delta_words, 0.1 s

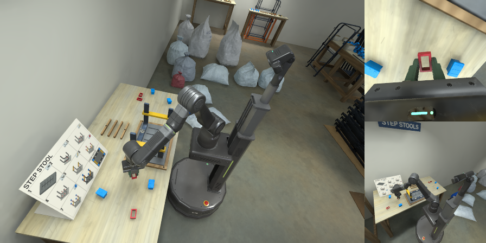R -119 966 550, 0 100 0, 94 0 34, 27. Base. Camera 1047, 11 68 72, 99 -16 0

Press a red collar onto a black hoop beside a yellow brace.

R left 3 up 57 away 10 ccw 8 close 27 B500500500
